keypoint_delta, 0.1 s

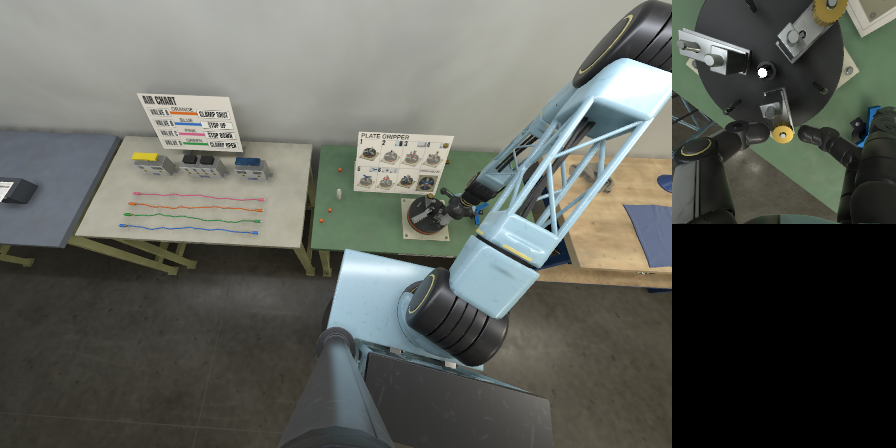R 501 972 427, 0 100 1, 75 0 66, 34, tips 0 -30 158, 30 121 161, 0 27 160, -30 125 157. Camera 1071, 0 92 38, 100 0 0

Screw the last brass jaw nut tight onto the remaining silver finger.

R503484502502499503496500497t500500500i500504496m500500500r500499501
